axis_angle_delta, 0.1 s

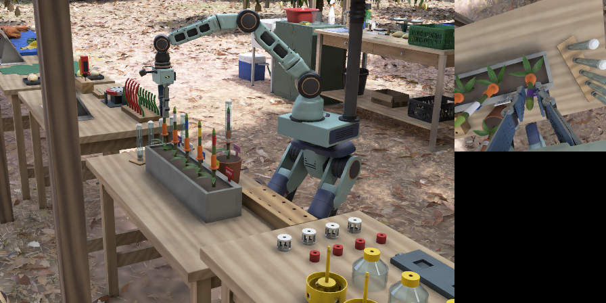R 501 -368 968, 0 1 -100, -26 -97 -1, 22. Camera 1863 1502 1550, -64 -70 -31, -74 67 1

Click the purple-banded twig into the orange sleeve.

position: 0.0 0.0 0.8
